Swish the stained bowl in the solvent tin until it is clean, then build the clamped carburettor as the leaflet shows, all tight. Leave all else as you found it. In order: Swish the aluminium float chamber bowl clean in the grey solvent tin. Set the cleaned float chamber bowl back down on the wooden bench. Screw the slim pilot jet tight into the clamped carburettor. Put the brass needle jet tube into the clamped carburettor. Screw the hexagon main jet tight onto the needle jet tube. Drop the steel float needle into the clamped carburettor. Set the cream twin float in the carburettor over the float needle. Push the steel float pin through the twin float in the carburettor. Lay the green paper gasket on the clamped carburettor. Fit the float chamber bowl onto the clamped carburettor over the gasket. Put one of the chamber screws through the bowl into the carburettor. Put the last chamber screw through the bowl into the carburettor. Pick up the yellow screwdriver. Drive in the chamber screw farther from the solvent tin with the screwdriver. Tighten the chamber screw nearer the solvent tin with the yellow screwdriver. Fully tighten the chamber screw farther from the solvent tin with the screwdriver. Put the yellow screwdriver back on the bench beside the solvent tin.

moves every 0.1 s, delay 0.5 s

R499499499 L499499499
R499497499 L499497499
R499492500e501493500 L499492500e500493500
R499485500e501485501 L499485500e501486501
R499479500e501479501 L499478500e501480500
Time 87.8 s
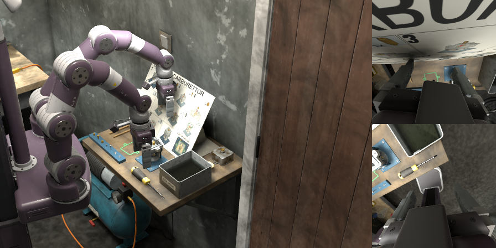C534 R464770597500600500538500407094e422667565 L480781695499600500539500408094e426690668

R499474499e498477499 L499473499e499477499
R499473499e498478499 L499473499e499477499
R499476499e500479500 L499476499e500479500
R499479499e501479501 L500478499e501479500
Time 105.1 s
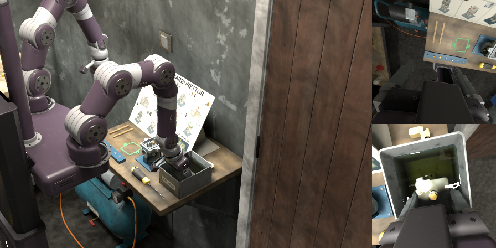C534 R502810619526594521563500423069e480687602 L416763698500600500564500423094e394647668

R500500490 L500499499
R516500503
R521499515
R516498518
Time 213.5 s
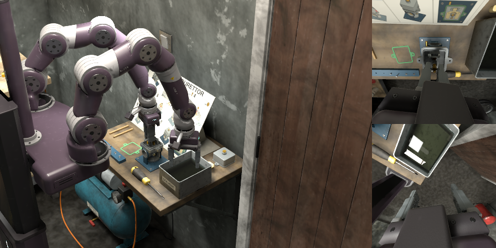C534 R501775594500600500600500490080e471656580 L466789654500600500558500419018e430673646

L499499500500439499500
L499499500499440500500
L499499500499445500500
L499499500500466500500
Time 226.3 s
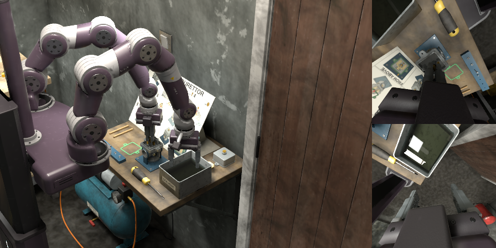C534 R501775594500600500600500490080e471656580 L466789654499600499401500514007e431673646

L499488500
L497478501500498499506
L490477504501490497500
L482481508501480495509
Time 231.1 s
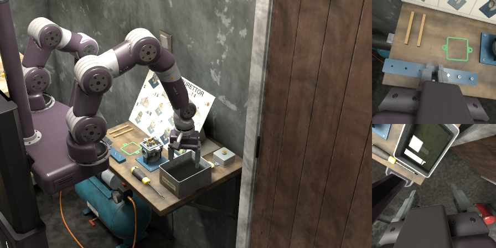C534 R501775594500600500600500490080e471656580 L420811677544582537564500423016e408697667

hold
L499499499500500500497
L499499499
L499499499500500500497
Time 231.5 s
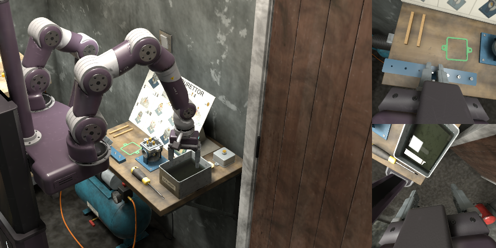C534 R501775594500600500600500490080e471656580 L420811677544582537564500423016e408697667

hold
L499500500500500500497
hold
hold
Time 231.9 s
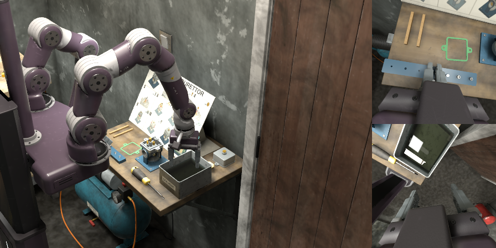C534 R501775594500600500600500490080e471656580 L421811677544582537564500423009e408697667

L499499500500500500506
hold
hold
hold
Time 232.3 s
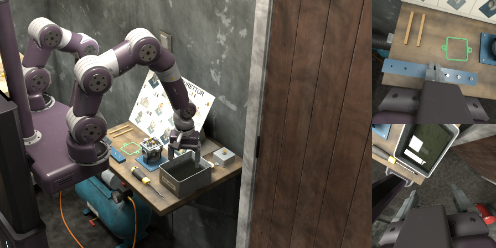C534 R501775594500600500600500490080e471656580 L421811677544582537564501423004e408697667

hold
hold
L500489499
L503476498
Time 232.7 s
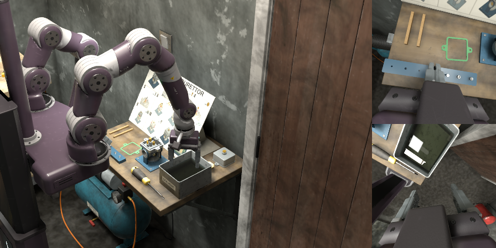C534 R501775594500600500600500490080e471656580 L421811677544582537564501423004e408696667

L510465496
L517459493
L522454491
L525453490
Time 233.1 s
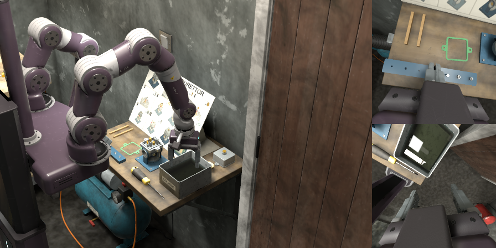C534 R501775594500600500600500490080e471656580 L420810677544582537564501423004e408696667

L526454490
L529458489
L537472486
L545487482
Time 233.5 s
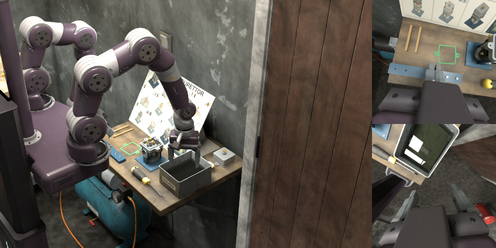C534 R501775594500600500600500490080e471656580 L426795675543582537564501423004e409682661

L549497480
L550502480
L546510482
L542515483
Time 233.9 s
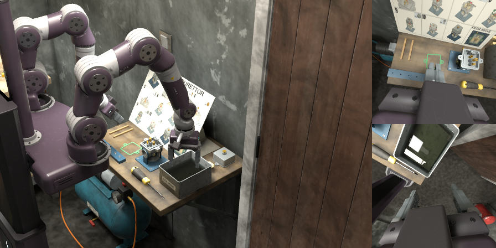C534 R501775594500600500600500490080e471656580 L437778671543582537564501423004e407663649

L533514487
L523511490
L512506495
hold
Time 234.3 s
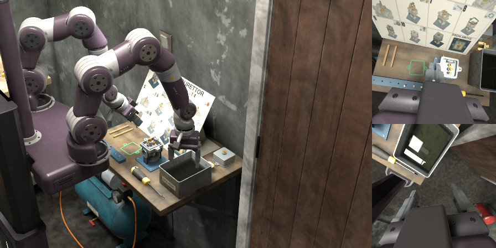C534 R501775594500600500600500490080e471656580 L458777663543582538564501423004e415662640

hold
hold
L499499500
hold
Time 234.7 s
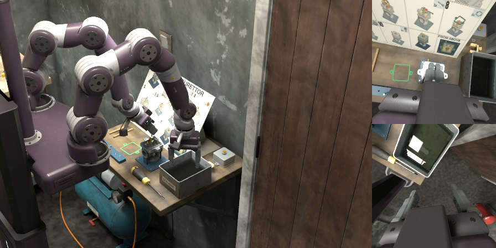C534 R501775594500600500600500490080e471656580 L471783658543582537564501423004e425669635

L499500500
L499503501
L500505501
L500505500
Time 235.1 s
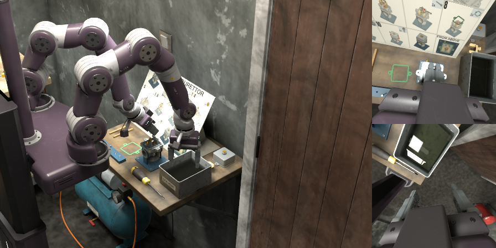C534 R501775594500600500600500490080e471656580 L471784658544582537564501423004e425670635

L500505500
L499505500
L499505500
L499504500
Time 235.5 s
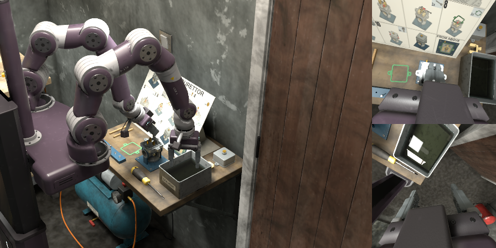C534 R501775594500600500600500490080e471656580 L472785658544582537564501423004e426671635

L499503500
L498503500
L498502500
L499501500
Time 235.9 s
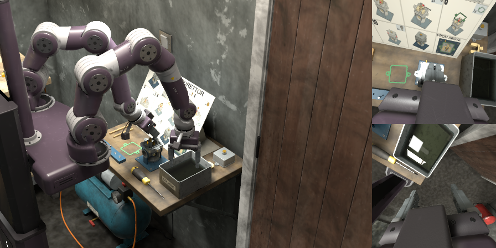C534 R501775594500600500600500490080e471656580 L472787658544582537564501423004e427673635

hold
L499500500
hold
hold
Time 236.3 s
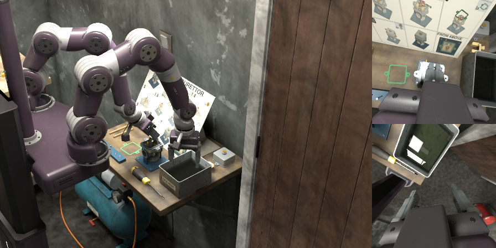C534 R501775594500600500600500490080e471656580 L472789658544582537564501423004e428675636

hold
hold
hold
L498499500
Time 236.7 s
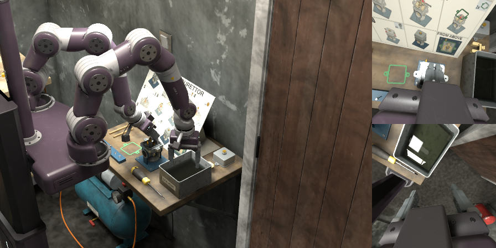C534 R501775594500600500600500490080e471656580 L472789658544582537564501423004e428675636

hold
L498499500
hold
hold
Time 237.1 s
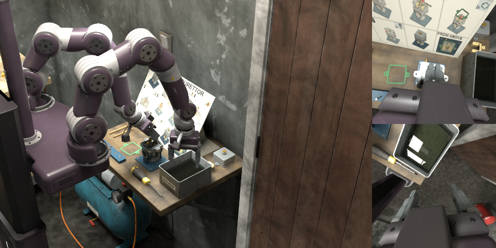C534 R501775594500600500600500490080e471656580 L472789658544582537564501423004e428675636

R504505511500494500486 L498499500500500499510
R510511523500488500466 L498497500500500499508
R516515536500482500500 L499487501
R521515545500478499495 L499475502
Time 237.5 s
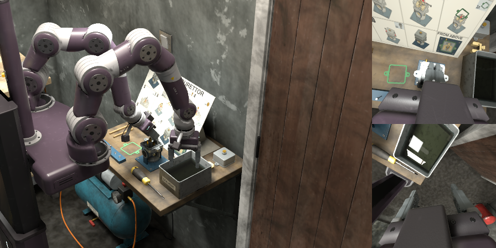C534 R501775594500600500600500490080e471656580 L472789658544582537564501423004e428675636

R523510550500476499500 L492464506500500501500
R524504551501476500500 L484461511499500503500
R524500552501476500500 L471474521497500505500
R524501553501475499500 L461491529494500507500
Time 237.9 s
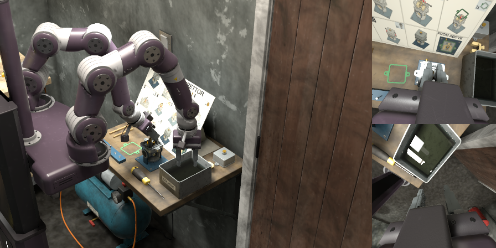C534 R504778600500600500600500501046e473658583 L472788658544582537564500423012e428675636

R523507551501476499500 L456500534490501507500
R522517546501479499500 L453502534487501507500
R514533529501486499500 L451502534489500509500
R506545512 L450502535493499511500
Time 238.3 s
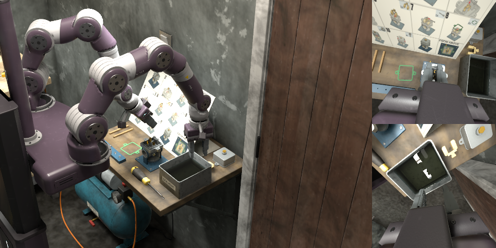C534 R515782621499600500594501535042e479668595 L468774662543583536564501423012e421663637

R501544502 L450501535495499514500
R500533499 L450501534495499515500
R500517500 L450502535492499516500
R500506500 L451503534490499516500
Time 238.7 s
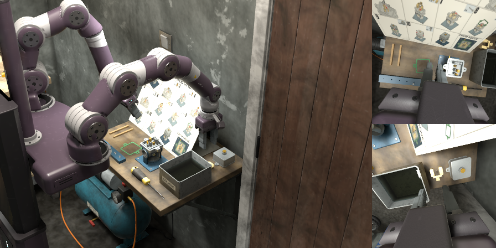C534 R524787640499600499578501562042e483682606 L450774675535591522563495422012e407657649

L460501527490500513500
L470500518492500510500
R499499498 L483499509496500506500
hold
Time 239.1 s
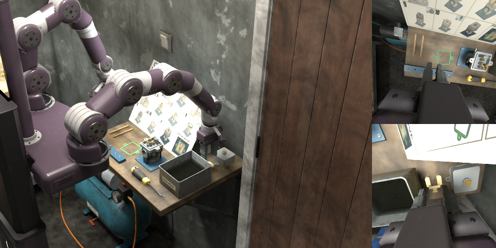C534 R525804642500600500577500564042e486697609 L431774688517598514564500423012e398656658

hold
hold
hold
hold
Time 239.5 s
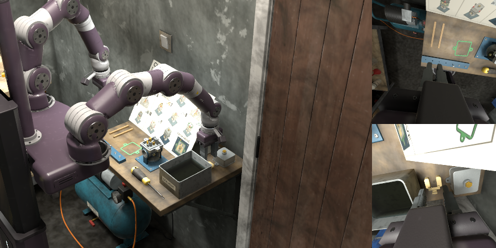C534 R525804642500600500577500564042e486699609 L416775698502600500564499423012e395657669

hold
L500500499
hold
hold
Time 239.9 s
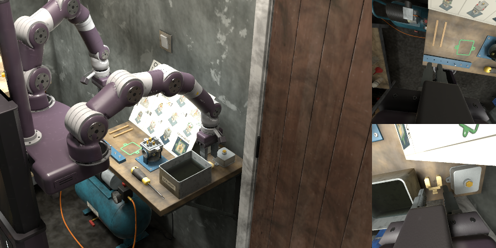C534 R525804642500600500577500564042e486699609 L416775699500600500564500423012e395657670

hold
R499509499
R498519499
R498523499
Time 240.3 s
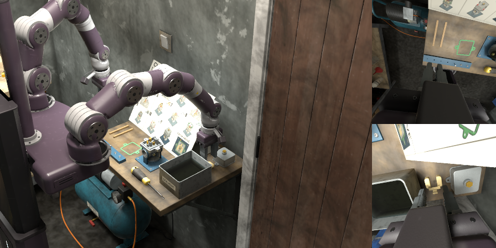C534 R525804642500600500577500564042e486699609 L416775699500600500564500423012e395657670

R499518499
R500510499
hold
R499500499
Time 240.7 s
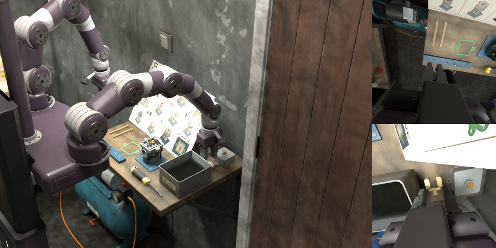C534 R525807642500600500577500564042e486700609 L416775699500600500564500423012e395657670

R499500499500500500497
hold
R500500500500500500497
hold
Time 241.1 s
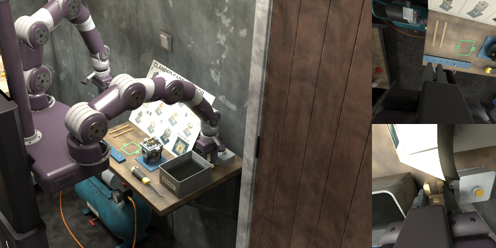C534 R525813642500600500577500564042e487707610 L416775699500600500564500423012e395657670

R499500499500500500497
hold
R499500499500500500497
hold
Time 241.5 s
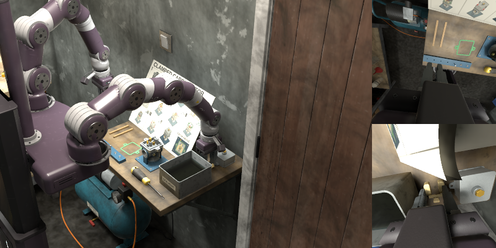C534 R525813642500600500577500564036e487707610 L416775699500600500564500423012e395657670

hold
hold
hold
hold
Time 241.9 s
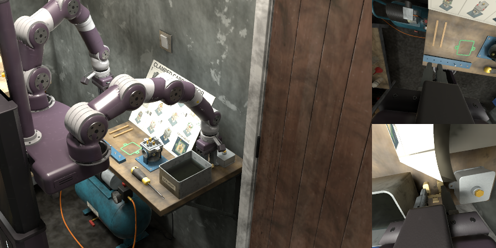C534 R525814642500600500577500564034e487707610 L416775699500600500564500423012e395657670

R499488499
R499475499
R500460500
R499451499e498481498 Le505496507
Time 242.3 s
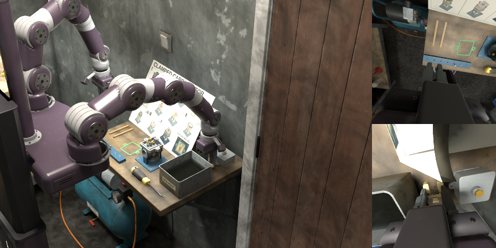C534 R525814642500600500577500564034e487707610 L416775699500600500564500423012e395657670

R499445499
R498443499501499500500
R493445500500495500500
R485450502500489500500
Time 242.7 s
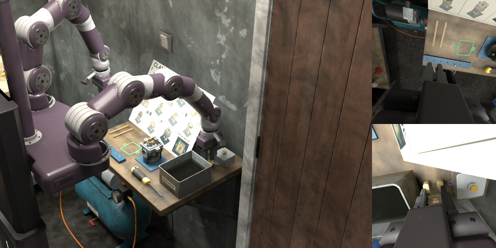C534 R525807642500600500577500564034e486703610 L416775699500600500564500423012e395657670

R470466506499478500500
R457483509499468500500
R450494510499463501500
R449498511500461501500
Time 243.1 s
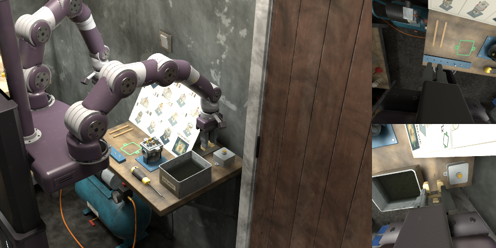C534 R524785642500600501576499565034e482688606 L416775699500600500564500423012e396656671

R449500511500461501500
R449501510500461500500
R450504510500461500500
R451508510500461501500
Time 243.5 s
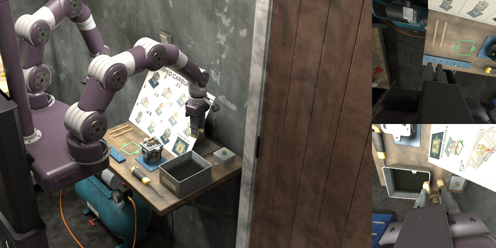C534 R511773645501600500548500587034e473674605 L416775699500600500564500423012e396656671

R454512509500463501500
R460514508500467501500 L500499499
R468513506500474501500
R477509504500481500500
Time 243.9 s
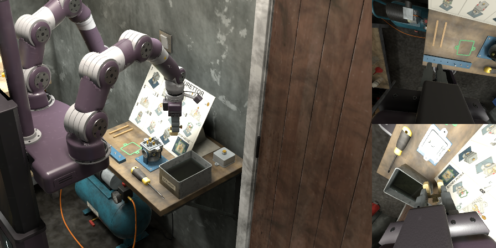C534 R490774649501600500495500600034e462668608 L416775699500600500564500423012e396656671

R488504502501490500500
hold
hold
hold
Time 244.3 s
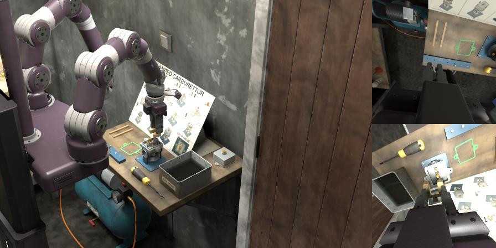C534 R472779653500600499447501585034e453668612 L416775699500600500564500423012e396656671

hold
hold
R500499498
hold
